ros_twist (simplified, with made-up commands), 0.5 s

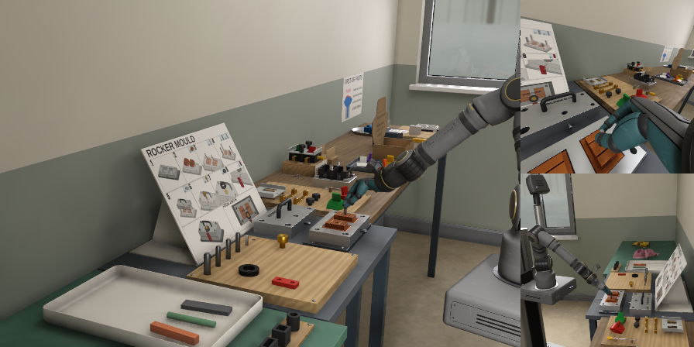R 560 -64 60, 48 43 -77, 70 -72 3, 0, tips 13 31 104, 14 47 105, 5 37 55. Base. Camera -260 1368 557, 60 -76 -25, -78 -62 2

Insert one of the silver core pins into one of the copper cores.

twist: {linear: {x: -0.001, y: 0.000, z: -0.021}, angular: {x: 0.00, y: 0.00, z: 0.00}}
gripper: {position: 0.000}
thumb: {thumb_x: -0.002, thumb_y: -0.002, thumb_z: 0.002}
index: {index_x: 0.000, index_y: 0.000, index_z: 0.000}
middle: {middle_x: 0.000, middle_y: 0.000, middle_z: 0.000}
cmd_vel: {linear: {x: 0.000, y: 0.000}, angular: {z: 0.000}}
